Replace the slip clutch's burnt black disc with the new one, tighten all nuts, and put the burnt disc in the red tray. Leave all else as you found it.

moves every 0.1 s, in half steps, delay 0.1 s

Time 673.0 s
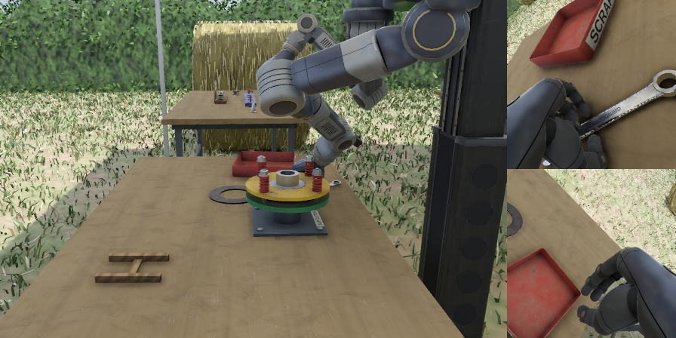C515 R520534626500600500402500479012t515528624i521555625m504556625r490537559l479538555e596534611 L541601556496600506557507418016t517475605i517430608m507457570r490459561l478460556e515517474

Lt500497500i501507498m500499501r500501502l501500502
Lt501492498i502511496m500500497r500500499l500500499
Lt501489497i502512495r500500497l500500497
Lt500502501i499496502m500500502r500500502l500500501
L501492498i499492503m500500502r500500502l500500502
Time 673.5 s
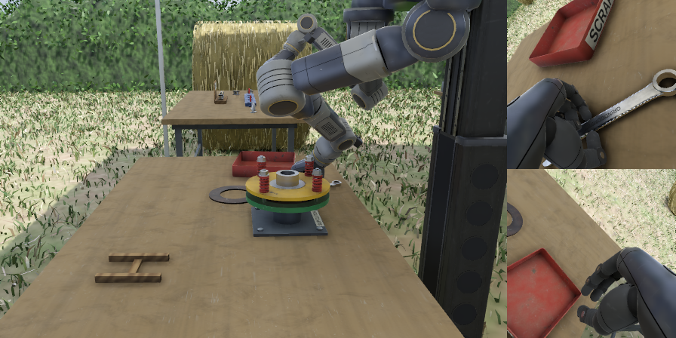C515 R520534625500600500402500479012t515528624i521555625m504556625r490537559l479538555e596534611 L541602555496600505557506418006t517469604i518439605m506457570r490460562l479460557e515517474

L501486498t500506503i499492503m500500502r500500502
L502488500t500503502i500498501m500500502r500500502l500500501
Lt500501501
Lt500499500
hold
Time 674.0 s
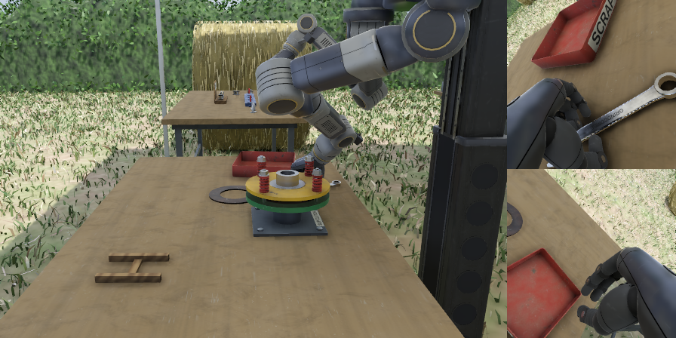C515 R520534625500600500402500479012t515528624i521555625m504556625r490537559l479538555e596534611 L541600555496600505557507418015t517474607i517432608m506457574r490460566l478461559e515517474

L501502498i500501500
L501508498498502499500
L503514497495502497500
L503510497
L503506497498500499500
hold
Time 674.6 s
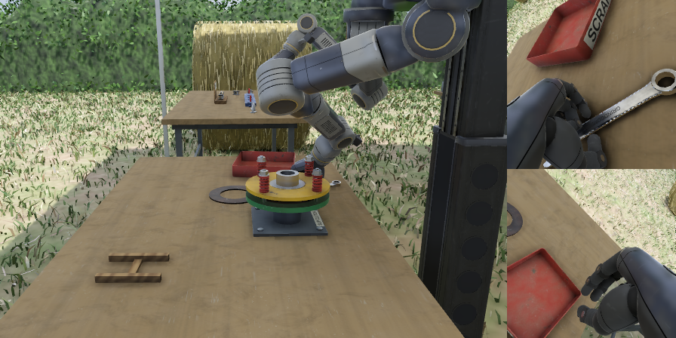C515 R520534625500600500402500479012t515528624i521555625m504556625r490537559l479538555e596534611 L541601555498600503557504418013t517473606i518433608m506457575r490460566l478461559e515517475

Lt501501501
Lt501497501i500504500
Lt501496501i500505500
Li500505500
Li501505500
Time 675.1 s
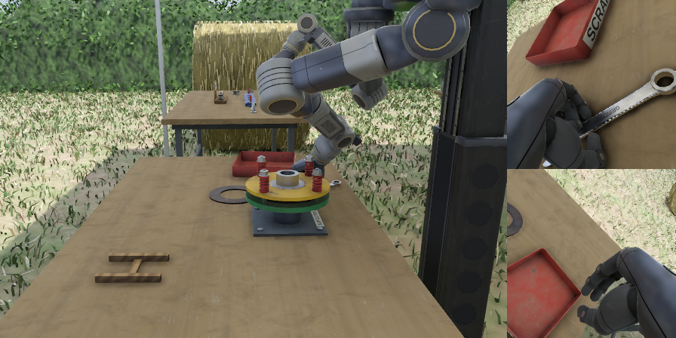C515 R520534625500600500402500479012t515528624i521555625m504556625r490537559l479538555e596534611 L542602555498600503557503418009t517471606i518436608m506457574r490460566l478461559e515517475

L500504498t501498500i500499500
Lt501498500i500498500
Lt501501500i500501500
Lt500499499i500505499m500500498r500500498l501500499
Lt501496499i501507498m500500497r500500497l501500497
Lt500495499i501506498m500500497r500500497
Lt501494499i501506498m500500497r500500497l500500497
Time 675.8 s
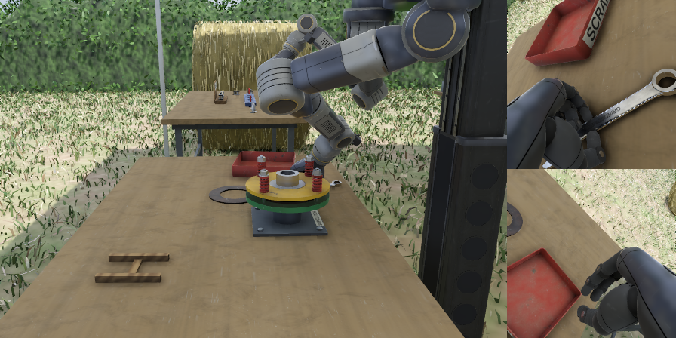C515 R520534626500600500402500479012t515528624i521555625m504556625r490537559l479538555e596534611 L541602555498600503557503418005t518469605i518440607m506457573r490460565l479460558e515517475

Li501506498m500500497r500500497
Li501507498m500500497r500500497l500500498
Lm500500497r500500497l501499498
hold
Lt500495498m500500497r500499497l500499498
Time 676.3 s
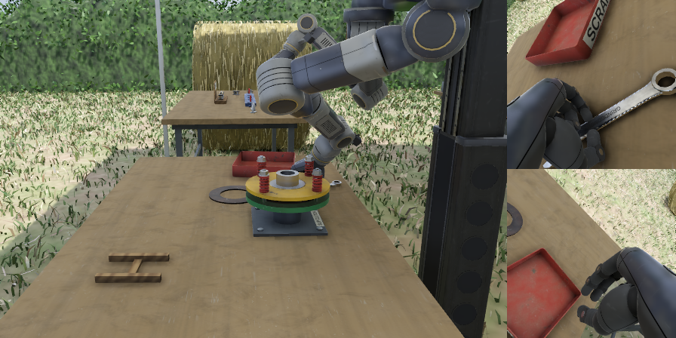C515 R520534625500600500402500479012t515528624i521555625m504556625r490537559l479538555e596534611 L542602555498600503557503418004t518467606i518440607m506457568r491460560l479460554e515517475

L501496498
L501488498e497488503
L501482498m500499498r499499499l500499499e495484503
L501478498t500498499i501504498r499498500
L501478498t500498498m500499501l500500501
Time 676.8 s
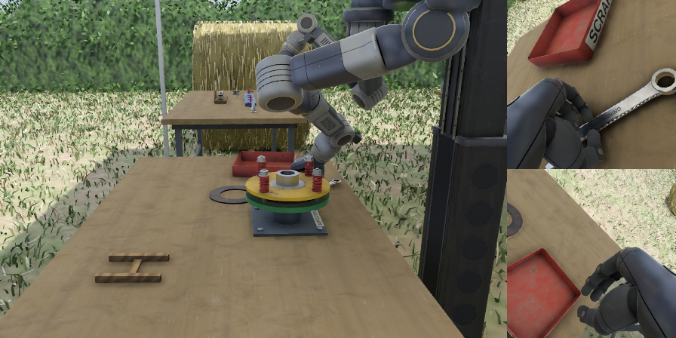C515 R520534626500600500402500479012t515528624i521555625m504556625r490537559l479538555e596534611 L541600555498600502557503418004t518467606i518440608m506457564r490459557l479459552e515515475

L501478498m500500503r500500502
Ll500501502
L502494500t500497497i500504498m500500501
L502498500t500494497i501507498m500500499l501500500
Li501507497r500499499l501500499
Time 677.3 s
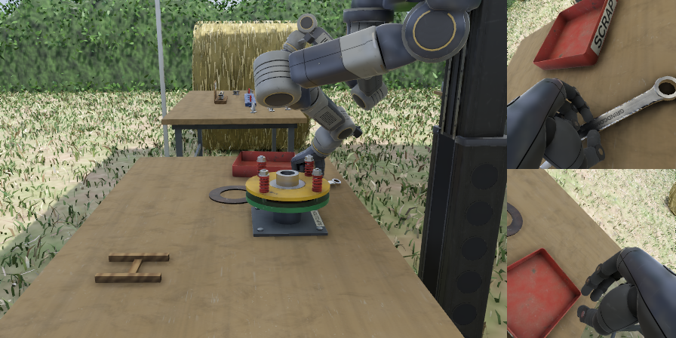C515 R520534625500600500402500479012t515528624i521555625m504556625r490537559l479538555e596534611 L542596555498600502557503418004t518468607i518441608m506456566r490458559l478459554e514513474

Lt500493496i501507497m500499498r500499498l500499498
hold
L501504498
L501516498
L501524498
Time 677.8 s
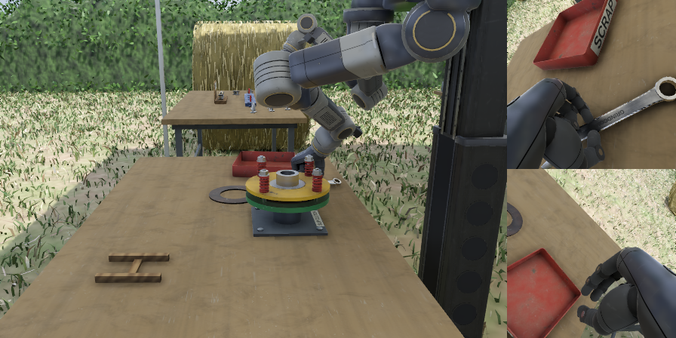C515 R520534625500600500402500479012t515528624i521555625m504556625r490537559l479538555e596534611 L541596555498600503557503418004t517468607i518442607m506455564r490457557l478458552e514513474

L504524499t501492495i501506498m500500499r500499499l500500499e507512504
L502518500e505506505
Le503504503
hold
hold
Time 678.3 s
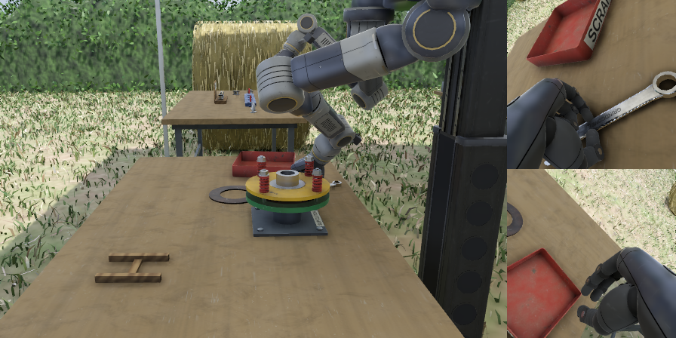C515 R520534625500600500402500479012t515528624i521555625m504556625r490537559l479538555e596534611 L541601555498600503557503418004t517467606i518439609m506455563r490457556l478458551e515516475

Lt501494498i502510495
L501506496t501497499i501505498
Lt500499500i500500501
Lt500501500i500498500
L503504497t500503501i500497499
Lt500505501i500496500
L501502498t500507501i499493500m500501503r500501502l500501501
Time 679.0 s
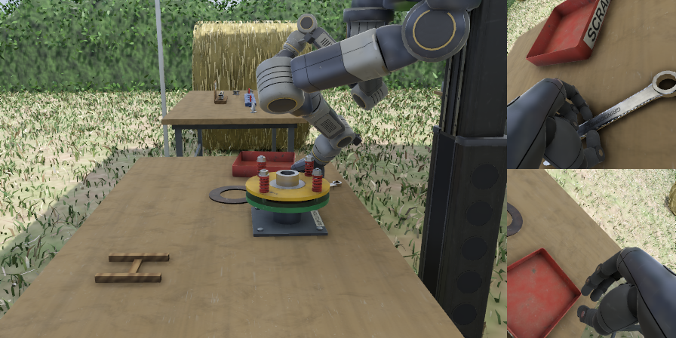C515 R520534626500600500402500479012t515528624i521555625m504556625r490537559l479538555e596534611 L542601555498600503557503418008t517469606i518437608m506455563r490457556l478458551e515516475

Lt500504500m500501506r500502506l501503503
Li499494500m500500506r500501504l500501504
Lt500501500i499497500m500500506r500503504l501501503
Lm500500505r500502504l500499504
L501496498m500501504r500501505l501501505
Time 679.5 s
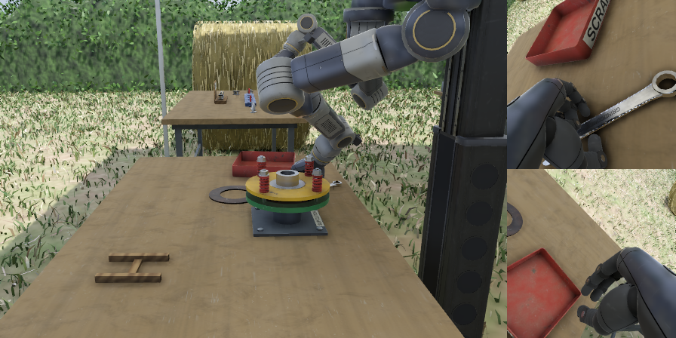C515 R520534626500600500402500479012t515528624i521555625m504556625r490537559l479538555e596534611 L542602555498600503557503418015t517474606i517431608m506456571r490460562l478460555e515516475

L501490498t500497500i500503499m500500501r500499502l501500503
L502488500t500494499i501506498m500500497r500499498l501500499
L502492500t500493498i501507497m500500497r500500497
Lt500503501i500499501m500500502r500500502l500500501
Lm500500502r500500502
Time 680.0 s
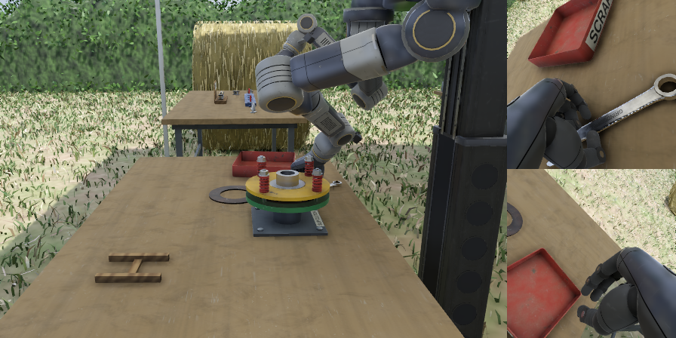C515 R520534625500600500402500479012t515528624i521555625m504556625r490537559l479538555e596534611 L541600555498600503557503418007t517468605i518436605m506456571r490460563l479460557e515515475

Lm500500502r500500502
L501504498505504503500m500500501
L501512498510506508500
L503514497510506508500
hold
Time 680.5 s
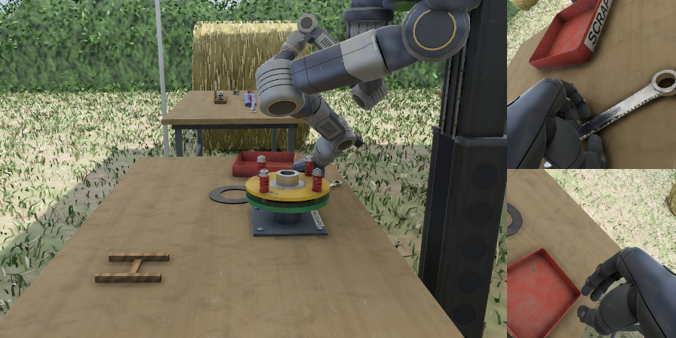C515 R520534625500600500402500479012t515528624i521555625m504556625r490537559l479538555e596534611 L541601555495600507554509416014t517474606i517432608m506457574r490460566l479460559e515517473

R502500500
hold
hold
Lt501496501i500505500
hold
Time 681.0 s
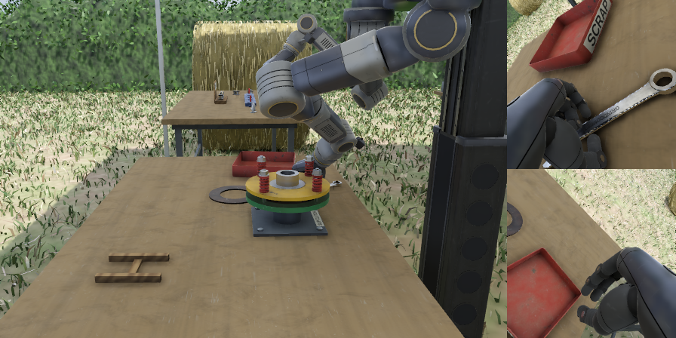C515 R520534626500600500402500479012t515528624i521555625m504556625r490537559l479538555e596534611 L542601555494600508553510416014t517473605i517433608m506457574r490460566l479460559e515518473

Li501505500
Li501505500
Lt501498501i500501500
Lt501498501i500499500
Lt500501500i500502499
Lt501499500i501505498m500500498r500500499l500500499
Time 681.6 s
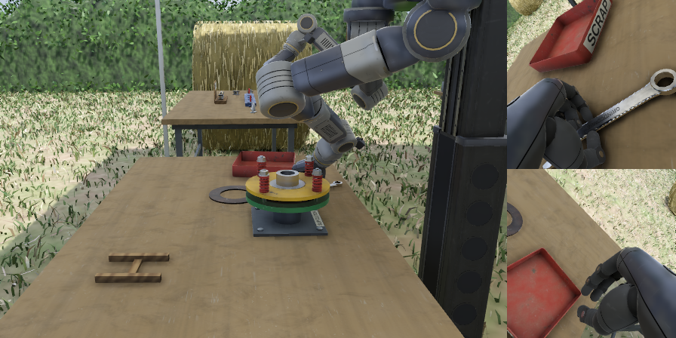C515 R520534626500600500402500479012t515528624i521555625m504556625r490537559l479538555e596534611 L542601555494599508553510416006t517469605i518438608m506456574r490460566l479460559e515518473

Lt501496499i501508497m500500497r500500497l500500497
Lt501495499m500500497
Lt501494499i501507498m500500497r500500497l501499498
Lt500497499i501505498m500500497r500500497l501499498
Lt500499500i501504499m500500497r500500497l500500498
Lm500500497r500499498l500500498
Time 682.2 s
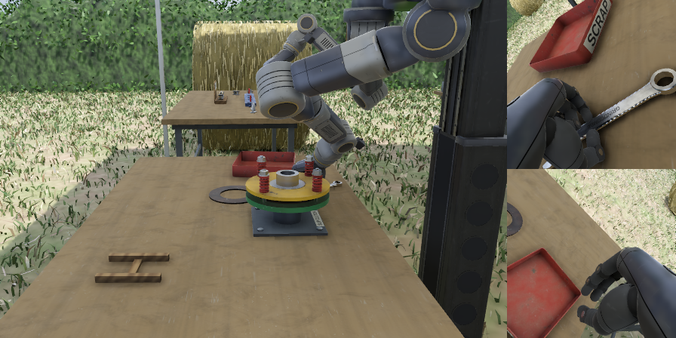C515 R520534626500600500402500479012t515528624i521555625m504556625r490537559l479538555e596534611 L542601555494599509553510416004t518467605i518440608m506456569r490460562l479460555e515518473

L501504498500500500500
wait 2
L501502498
hold
Lm500500501l500500501
L501500498
hold
L502498500
L502494500e497490505
L501488498e497488505
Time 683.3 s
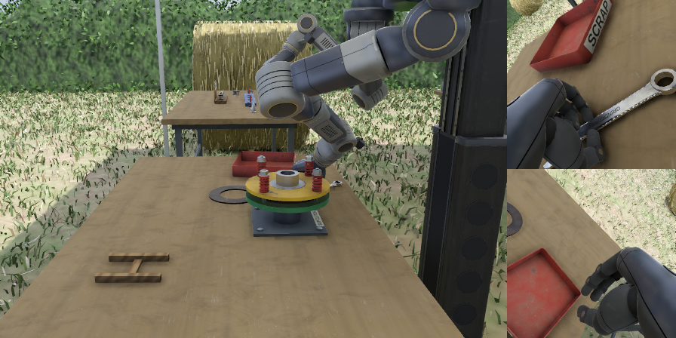C515 R520534626500600500402500479012t515528624i521555625m504556625r490537559l479538555e596534611 L542601555494599509553510416004t518467606i518440608m506456567r491459560l479460554e515518472

L501482498e494484501
L502478500t500498498i500505497
L502476500t500497498i501506497m500500499r499499499l500500499
L501480498t500496498m500499498
hold
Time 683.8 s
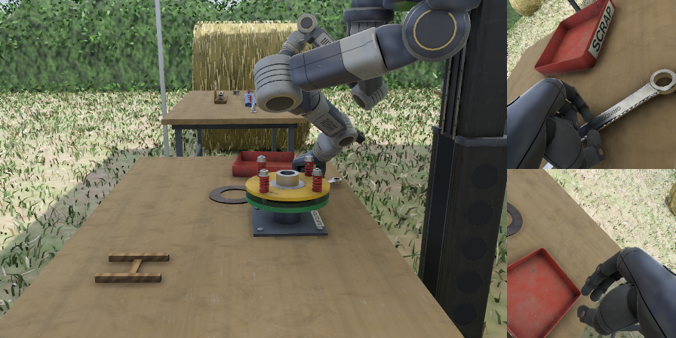C515 R520534626500600500402500479012t515528624i521555625m504556625r490537559l479538555e596534611 L542597555494599509553510416004t518468606i518440608m507456567r490459560l479460554e514515473

Lt500495497i501507496m500499498r500499498l500499498
hold
hold
L502470500m500500498r500499498l500500499
L502438500e487462497
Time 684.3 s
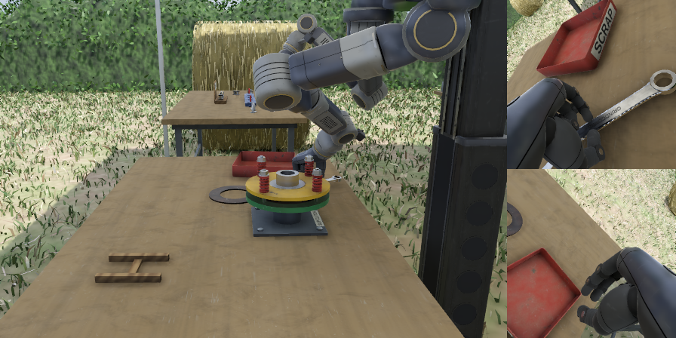C515 R520534626500600500402500479012t515528624i521555625m504556625r490537559l479538555e596534611 L542596555494599508553510416005t518467606i518440608m507455564r490458557l478459552e514514473

L501420498e485450497
L501412498e485442496
L499408496500502500500e486440491
L494408491500504500500e485436481
L485410481500510500500e485430464
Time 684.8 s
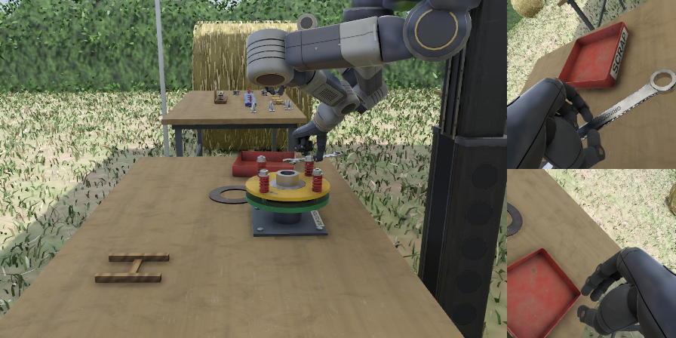C515 R520534626500600500402500479012t515528624i521555625m504556625r490537559l479538555e596534611 L541574555494599509553511416005t518467606i518440608m507455563r490457556l478459551e510501471

Re500500500 L472412470500516498500e483422438
L459420457498524499500e486416411
L446428447498530499500e496418392
L438444439498534499500e512414390
L434460434498536499500
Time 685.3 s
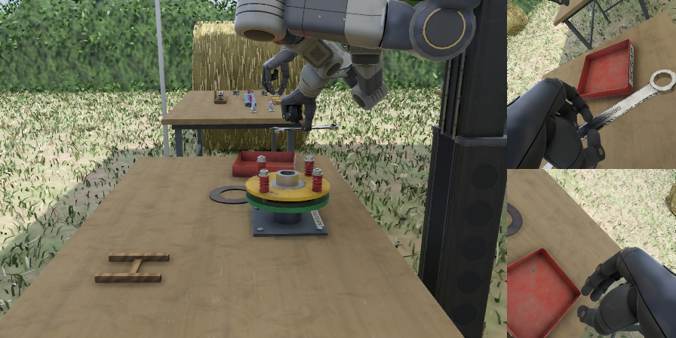C515 R520534626500600500402500479012t515528624i521555625m504556625r490537559l479538555e596534611 L531552546497600508537509407005t518467606i518440608m507455563r490457556l478459551e506479451

L440476439500532500500
L446488445502526500500
L446496447500524500500e509536428
L443498444500526500500e505592412
L441500436500530500500e511618419
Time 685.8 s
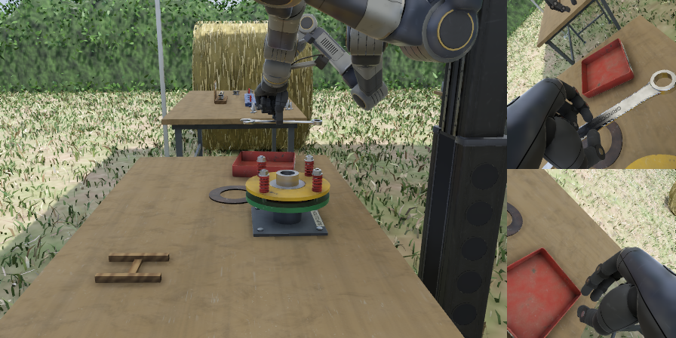C515 R520534626500600500402500479012t515528624i521555625m504556625r490537559l479538555e596534611 L514546530499600508510508401005t518467606i518440608m507455563r490457556l478459551e512470427

L446500439500530500500e515600443
L457498449500526500500e513562468
L474498469500518502500e507526486
Le501508498
L500498498
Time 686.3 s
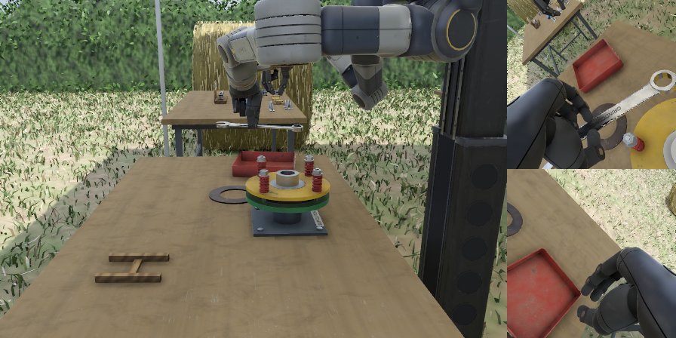C515 R520534625500600500402500479012t515528624i521555625m504556625r490537559l479538555e596535611 L501546516502600509487509401005t518467606i518440608m507455563r490457556l478459551e515492412

hold
hold
hold
hold
L503500497
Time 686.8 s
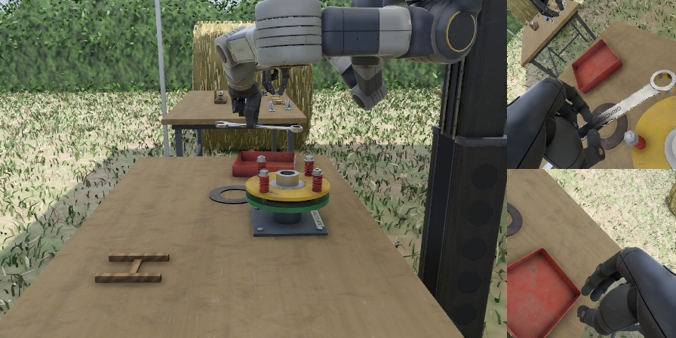C515 R520534626500600500402500479012t515528624i521555625m504556625r490537559l479538555e596535612 L501546516501600509486509401005t518467606i518440608m507455563r490457556l478459551e515492412

hold
hold
hold
B497503500
B490510500
B481519500
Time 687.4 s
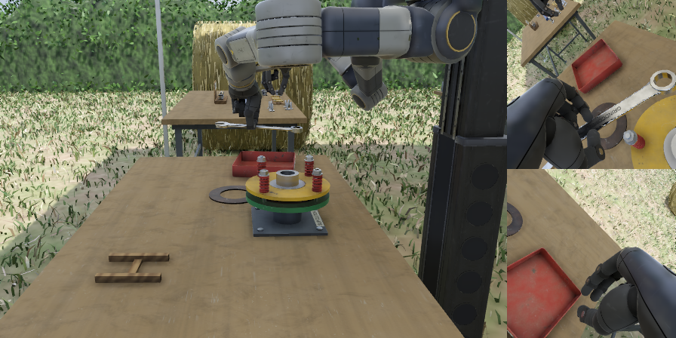C515 R520535625500600500402500479012t515528624i521555625m504556625r490537559l479538555e596535611 L501546516501600509486509401005t518467606i518440608m507455563r490457556l478459551e515492412

B472527500
B465534499
B460539499
Lt499495497l501499500 B457542499
B456543500
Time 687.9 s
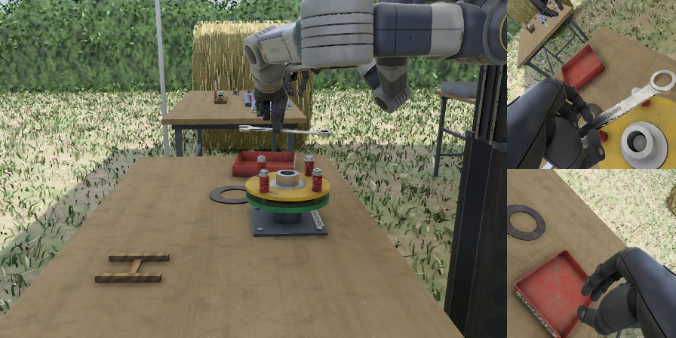C515 R537534610500600500402500479012t515528624i521555625m504556625r490537559l479538555e613535596 L518546501501600509486509401005t518467606i518440608m507455563r490457556l478459551e532492396

B457543500
B459540500
B463536499
B469530499
B477523500
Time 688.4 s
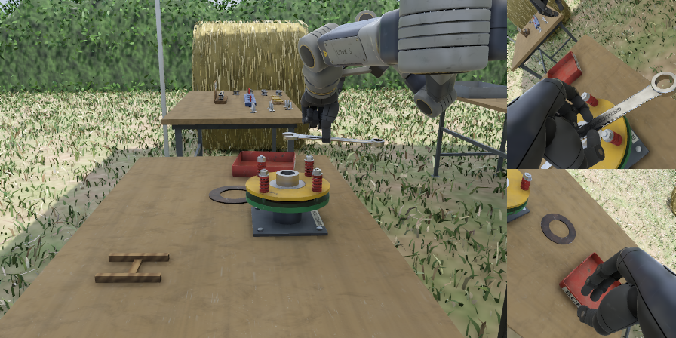C515 R562534588500600500402500479012t515528624i521555625m504556625r490537559l479538555e637535574 L542546479501600509486509401005t517467606i518440608m507455563r490457556l478458551e555492375

B486514500
hold
hold
hold
hold
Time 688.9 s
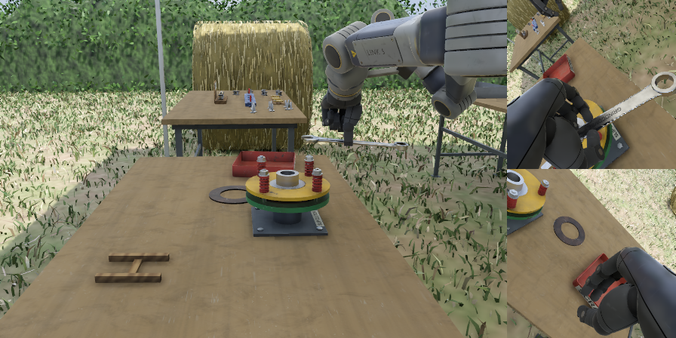C515 R568534581500600500402500479012t515528624i521555625m504556625r490537559l479538555e644535567 L549546472501600509486509401005t517467606i518440608m507455563r490457556l478458551e562492368

L507496496500500500500
hold
hold
hold
hold
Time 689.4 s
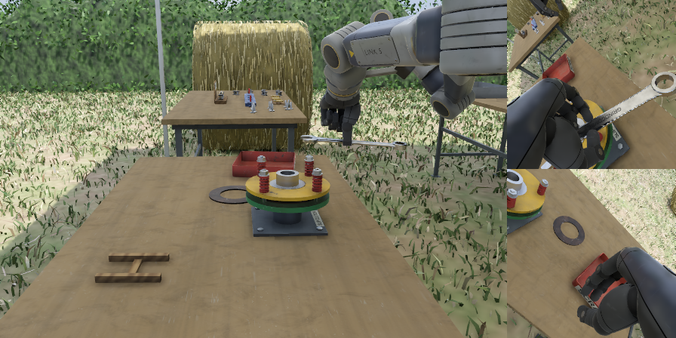C515 R569534582500600500402500479012t515528624i521555625m504556625r490537559l479538555e644535567 L549546472501600509486509401005t517467606i518440608m507455563r490457556l478458551e562492369

hold
Rt500499500i500507500m500508500
Rm500507500
Ri500507500m500508500
Ri500506500
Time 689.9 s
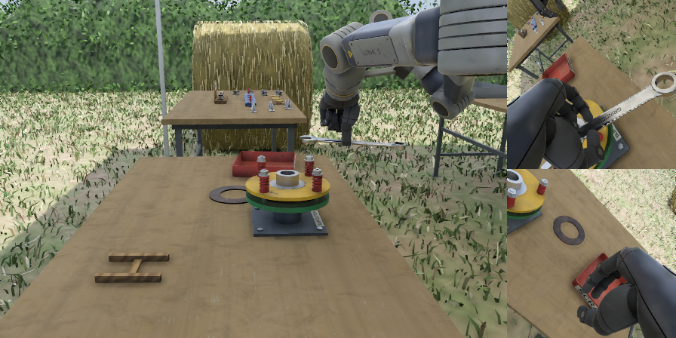C515 R568534582500600500402500479018t515528624i521560625m504561625r490537559l479538555e644535567 L549546473501600509485509401005t517467606i518440608m507455563r490457556l478458551e562492369

Rm500503500
hold
hold
hold
hold
R500500465504480491500 L493500473500522500500
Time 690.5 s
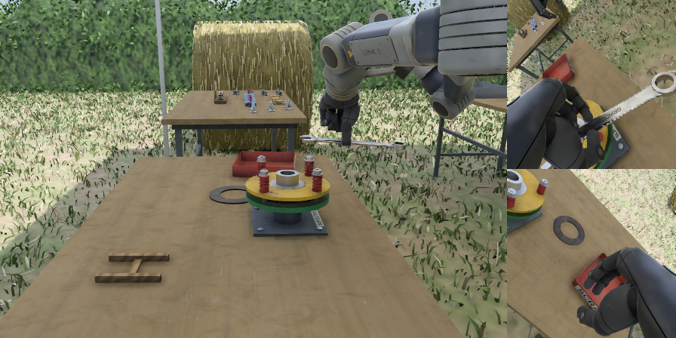C515 R568534582500600500402500479024t515527624i521566625m504566625r490537559l479538555e644535567 L549546473501600509486509401005t517467606i518440608m507455563r490457556l478458551e562492369

R497502429508458482500 L486504450500544500500
R493504403510444475500 L483506438502554500500e502538501
R491506387516436471500e451460535 L485504438504558499500e498522509
R492506383520432472500e454430546 L483504438502558500500e490512517
R496506384523432476500e452398555 L483504440500556498500e490506527
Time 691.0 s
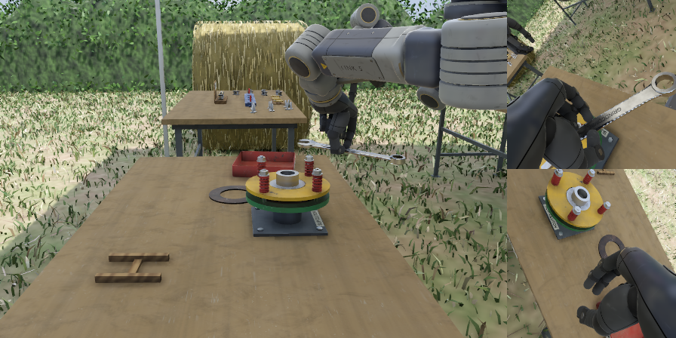C515 R566536560518597515424523439024t515527624i521566625m504566625r490537559l479538555e636529573 L544547459505599509445511417005t517467606i518440608m507455563r490457556l478458551e563499368

R500508383526432479500e434374549 L485506440500556498500e484500529
R500508381527432483500e401368534 L485512440500558500500e486498534
R499508379530432487500e366392506 L483524438500558500500e484500535
R501508378531432490500e342402475 L483540440500556498500e485508539
R502508380532432496500e330416443 L488568449500546498500e487520538
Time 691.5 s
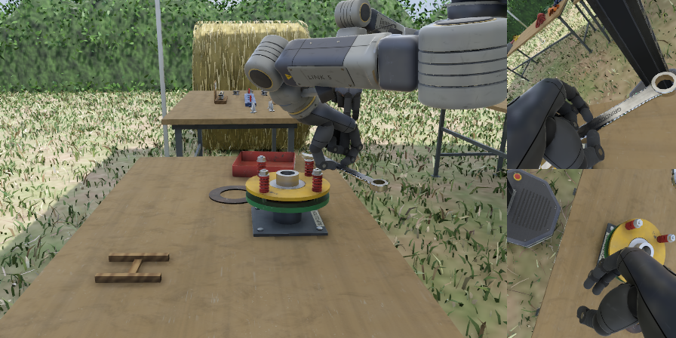C515 R565538529512584553481554418024t515527624i521566625m504566625r490537559l479538555e612498583 L539552443510599506411512457005t517467606i518440608m507455563r490457556l478458551e560500375

R502508382531434501500e325440409 L493590465498534500500e493532532
R504510382530432505500e334446376 L497588480498518500500e496536528
R507510383531432509500e355436346 L500568492e499530521
R509508385530432513500e382450327 L503536497e499516513
R507508387527432518500e411476322 L504510499
